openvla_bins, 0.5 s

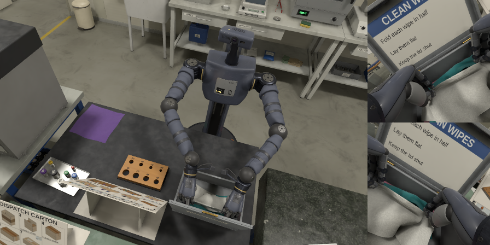R 39 396 1171, 4 82 57, -22 57 -80, 0, tips 11 43 121, 21 49 125, 4 55 123, -12 46 119, -28 50 109. L 194 439 1148, -29 73 62, 31 -55 78, 0, tips 17 -34 123, 21 -48 125, 4 -46 125, -13 -48 122, -28 -50 109. Base. Camera 2005, 6 -63 -77

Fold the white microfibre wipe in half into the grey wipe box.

128 128 128 128 128 128 73 126 99 139 129 154 134 128 141 131 127 140 129 129 138 127 128 127 129 128 128 128 69 124 157 139 130 102 134 127 108 131 128 117 128 129 117 128 128 128 128
